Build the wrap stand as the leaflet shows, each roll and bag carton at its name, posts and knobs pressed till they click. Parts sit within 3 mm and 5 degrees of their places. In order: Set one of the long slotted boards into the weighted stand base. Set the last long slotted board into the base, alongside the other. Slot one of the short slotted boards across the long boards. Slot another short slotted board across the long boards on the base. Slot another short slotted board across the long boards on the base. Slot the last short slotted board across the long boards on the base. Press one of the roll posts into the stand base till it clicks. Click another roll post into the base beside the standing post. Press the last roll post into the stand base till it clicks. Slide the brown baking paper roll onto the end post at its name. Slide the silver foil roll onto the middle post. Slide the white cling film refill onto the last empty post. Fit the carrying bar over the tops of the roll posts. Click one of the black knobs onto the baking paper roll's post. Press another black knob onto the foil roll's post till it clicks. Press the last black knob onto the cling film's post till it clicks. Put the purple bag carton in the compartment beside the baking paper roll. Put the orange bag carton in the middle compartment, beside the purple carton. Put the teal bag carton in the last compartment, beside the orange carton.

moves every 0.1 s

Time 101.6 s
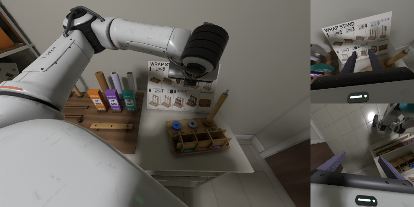C544 R620557233500600500416500555128e609501160 L529563348514570570598499481045e452517334 E534545

L448503517500492501500e455504501
L448504517500492501500
L447504517500492501500
L447504516500493500500
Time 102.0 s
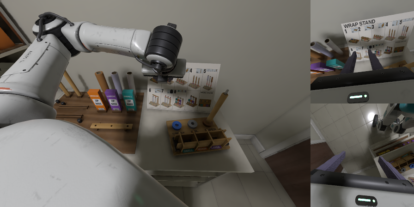C544 R620556233500600500416500555128e609501160 L506565356506570571600500492045e431520333 E534545

L448503516500493500500
L448503516500492501500
L448503516500492501500
L448503517500492500500e455511477
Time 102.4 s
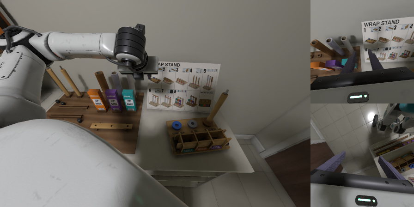C544 R620557233500600500416500555128e609501160 L482566362498570572600500503045e410526326 E534545

L448503517500492500500
L448503516500493501500
L448504515499493501500
L447503516500492500500
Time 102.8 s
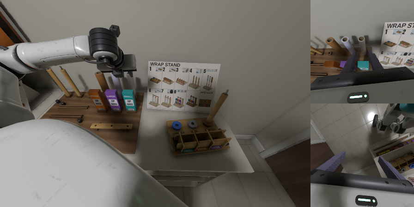C544 R620557233500600500416500555128e609501160 L459568369490570570599500514045e392532313 E534545

L447502516500492500500
L448503516500493500500
L448503516500493500500
L448503516501492501500
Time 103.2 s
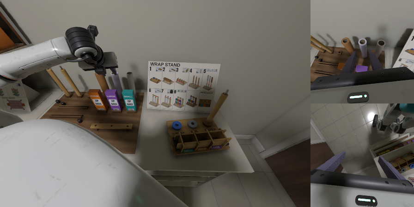C544 R620557233500600500416500555128e609501160 L436569376483571568597500525045e381538299 E534545

L448503516501492501500
L448503516500493500500e489510477
L448503516500493500500e491511480
L448503516500492500500
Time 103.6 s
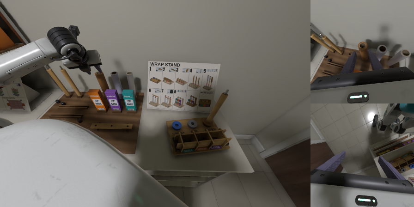C544 R620557233500600500416500555128e609501160 L413571383475571566593500536045e376542289 E534545

L448503515500492500500
L447503513501493500500
L447504510501493501500
L446504507500492501500e497505490
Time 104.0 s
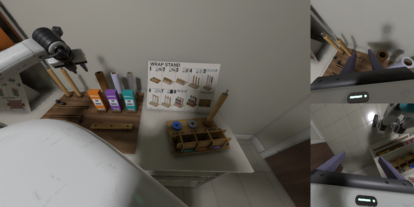C544 R620557233500600500416500555128e609501160 L392572388468571563590500545045e374543283 E534545

L447504503500492500500
L450504500500493500500
L458504498500494500500
L470502498501496501500
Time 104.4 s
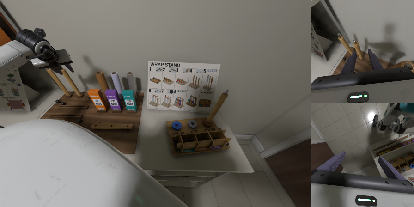C544 R620557233500600500416500555128e609501160 L368574388461571559584500555045e373545279 E534545

L483501498501497501500
L494500499
L499500500500500500500
hold
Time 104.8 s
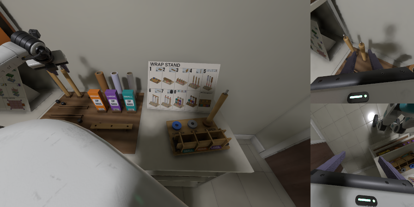C544 R620557233500600500416500555128e609501160 L363575388460570558582500557045e373545278 E534545

hold
L498504504
L495510508
L493513511
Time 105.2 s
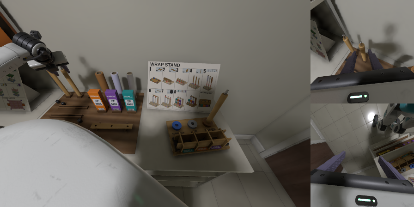C544 R620557233500600500416500555128e609501160 L362576389460570558582500557045e373545279 E534545

L492514512e502501507
L493514512e503503509
L493514512e503501509
L492514512e502497507
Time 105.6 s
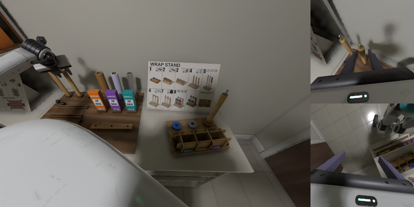C544 R620557233500600500416500555128e609501160 L359583395460571558582500557045e374545282 E534545

L492514511
L494512510
L495509507500500500460
L497505504500500500460
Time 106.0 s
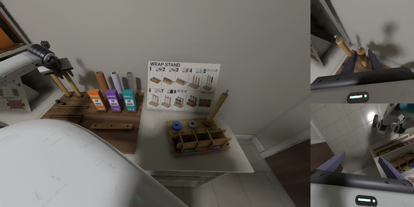C544 R620557233500600500416500555128e609501160 L356588399460571558582500557045e375543285 E534545

L499502502500500500460
L500501501500500500460
L500501500500500500476
hold
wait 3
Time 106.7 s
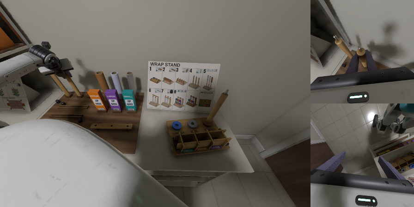C544 R620557233500600500416500555128e609501160 L355589400460570558582500557024e375543286 E534545

L500491500
L501481500
L504472499
L509468498500501500500
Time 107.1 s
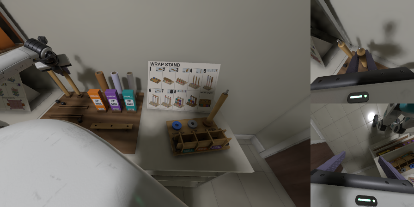C544 R620557233500600500416500555128e609501160 L356581399460571558582500557024e375543286 E534545

L522469494500503500500
L535473489500505501500e499505496
L542475486500506501500
L546476486500507500500
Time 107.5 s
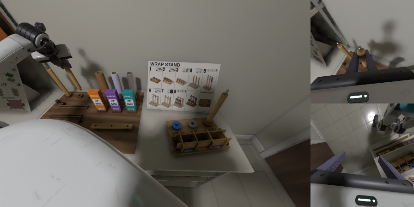C544 R620556233500600500416500555128e609501160 L370569395463570561586501551024e375544285 E534545

L548478485500507499500
L548478485500507500500
L548477485500507500500
L548477486500507499500e505499512
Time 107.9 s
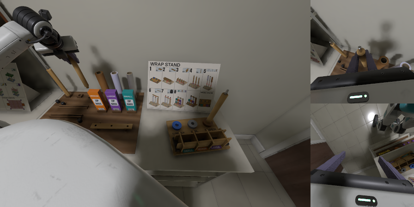C544 R620556233500600500416500555128e609501160 L390559389470570565591501542024e375542286 E534545

L548478486500507499500
L549478485500507500500
L549478485499507500500
L548478485499507500500
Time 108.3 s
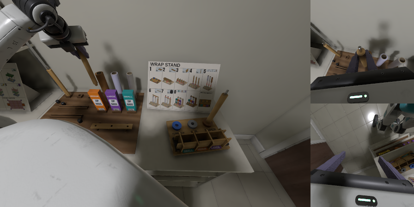C544 R620557233500600500416500555128e609501160 L412549383477570567595501532024e379540294 E534545

L549481485500507500500
L550485484500507500500
L551490483500508500500
L552494483500508499500
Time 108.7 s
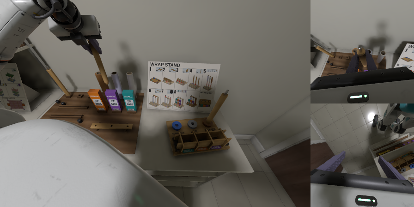C544 R620557233500600500416500555128e609501160 L431543377483570569597501523024e385534304 E534545

L552498484500508499500
L553500484499508500500
L553500483499508500500e525483523
L552501482500508500500
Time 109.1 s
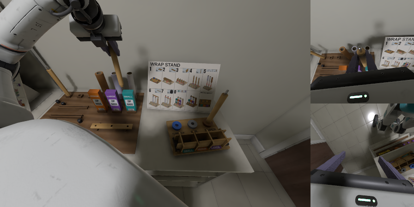C544 R620557233500600500416500555128e609501160 L457542369493571570600501509024e395528315 E534545

L551502483500508500500
L552505483500508500500
L552508483500508499500
L552511483500508499500e533484515
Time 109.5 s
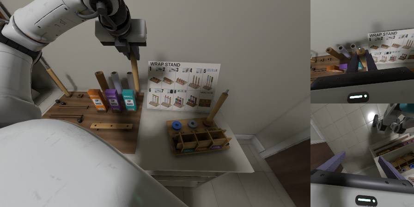C544 R620556233500600500416500555128e609501160 L480544361501570571600501498024e409521324 E534545

L550515483500507499500e534482512
L549516484500507500500e537487512
L549518484499508500500e539494512
L549518484499508500500e541497511
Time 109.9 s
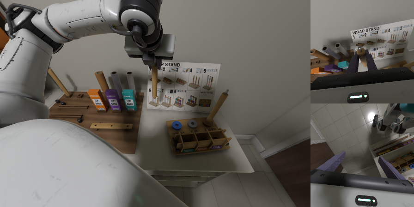C544 R620556233500600500416500555128e609501160 L502551354509570570599501487024e426515330 E534545

L549518483500508499500e543498508
L550517483500507499500
L549518483500507500500
L549518483500508500500
